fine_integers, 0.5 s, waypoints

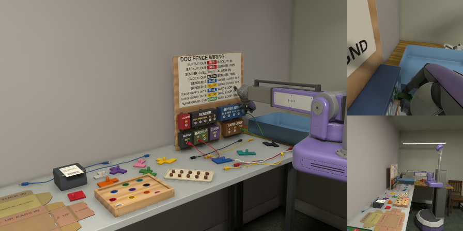R 716 -489 170, 53 -18 -83, -36 -93 -3, 0, tips 10 44 119, 15 68 123, 7 33 70, -8 29 64, -18 30 57. Base. Camera -270 1321 626, 64 -73 -22, -76 -65 -3
71560,-48892,16973,28772,-5534,8939,0,1018,4372,11890,1497,6806,12286,656,3293,7035,-769,2880,6441,-1751,3049,5666,0,0,0

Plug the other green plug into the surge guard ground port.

70856,-48666,18460,28689,-5809,8894,21,1022,3950,11902,1499,7016,12294,655,3277,7080,-853,2914,6363,-1700,3053,5774,0,0,0
